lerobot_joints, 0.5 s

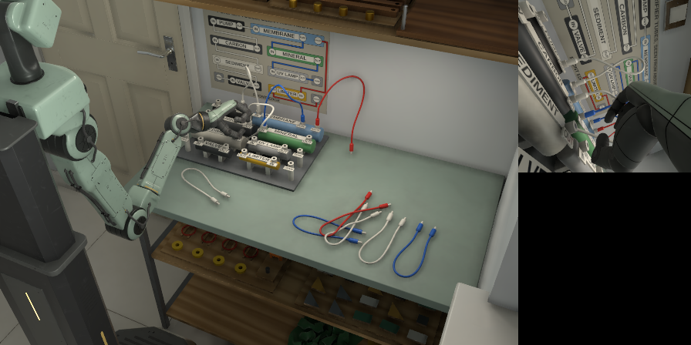R joints 1 10 110 -43 -53 2, 696 -150 122, 36 -67 -65, 86 -4 51, 12, tips 22 34 129, 23 78 131, 8 52 90, -13 48 80. Torso joints 582. Base. Camera -678 -902 1249, 67 35 -65, 43 -90 -4
{"j1.pos": 0.8, "j2.pos": 9.9, "j3.pos": 110.1, "j4.pos": -42.9, "j5.pos": -53.5, "j6.pos": 2.0, "grip.pos": 10, "thumb_x.pos": 22.4, "thumb_y.pos": 34.4, "thumb_z.pos": 128.9, "index_x.pos": 23.1, "index_y.pos": 78.2, "index_z.pos": 131.1, "middle_x.pos": 8.2, "middle_y.pos": 52.3, "middle_z.pos": 89.6, "ring_x.pos": -13.4, "ring_y.pos": 48.4, "ring_z.pos": 80.1, "t1.pos": 582.4, "forward.pos": 0.0, "left.pos": 0.0, "turn_left.pos": 0.0}

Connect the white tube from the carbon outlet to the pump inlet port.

{"j1.pos": 3.4, "j2.pos": 4.4, "j3.pos": 110.4, "j4.pos": -44.6, "j5.pos": -38.5, "j6.pos": 1.8, "grip.pos": 10, "thumb_x.pos": 22.6, "thumb_y.pos": 34.7, "thumb_z.pos": 129.0, "index_x.pos": 22.7, "index_y.pos": 78.4, "index_z.pos": 130.9, "middle_x.pos": 8.2, "middle_y.pos": 53.0, "middle_z.pos": 89.2, "ring_x.pos": -13.4, "ring_y.pos": 48.2, "ring_z.pos": 80.5, "t1.pos": 582.4, "forward.pos": 0.0, "left.pos": 0.0, "turn_left.pos": 0.0}
